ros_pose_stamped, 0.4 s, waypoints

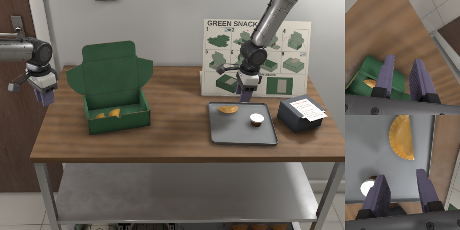R -7 -459 85, 1 7 -100, 99 -14 0, 41. L 19 232 154, 0 0 -100, 86 50 0, 26. Base. Camera -1102 105 903, 77 -21 -61, -25 -97 2
right_pose: {position: {x: -0.0069, y: -0.4585, z: 0.0852}, orientation: {x: -0.753, y: -0.656, z: -0.029, w: 0.023}}
right_gripper: {position: 0.0405}
left_pose: {position: {x: 0.0191, y: 0.2316, z: 0.1543}, orientation: {x: -0.499, y: -0.867, z: -0.002, w: 0.000}}
left_gripper: {position: 0.0257}
base: {forward: 0.0000, left: 0.0000, turn_left: 0.000}

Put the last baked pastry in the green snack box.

right_pose: {position: {x: 0.0047, y: -0.4193, z: 0.0416}, orientation: {x: -0.757, y: -0.653, z: -0.029, w: 0.022}}
right_gripper: {position: 0.0532}
left_pose: {position: {x: 0.0192, y: 0.2320, z: 0.1544}, orientation: {x: -0.499, y: -0.867, z: -0.002, w: 0.000}}
base: {forward: 0.0001, left: 0.0000, turn_left: 0.000}
